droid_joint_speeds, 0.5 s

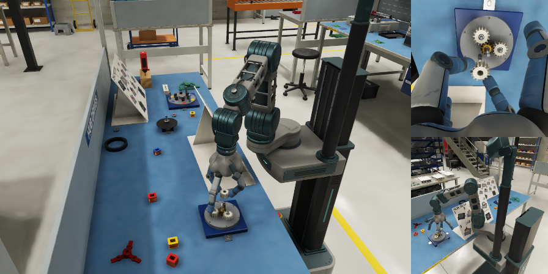R joints -29 -19 4 118 0 58 90, 415 316 969, 0 0 -100, 74 -67 0, 27, tips 0 -24 157, 96 0 156, 0 22 157, -97 0 156. Torso joints 579. Base. Camera 637 1058 1656, -18 -83 -53, -98 21 0

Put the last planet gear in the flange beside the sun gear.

[0.00, 0.00, 0.09, 0.11, 0.01, -0.21, 0.02, 0.93, 0.000, 0.000, 0.000, 0.002, 0.000, 0.000, 0.000, 0.000, 0.000, 0.000, 0.000, 0.000, 0.000, 0.000, 0.000, 0.000]
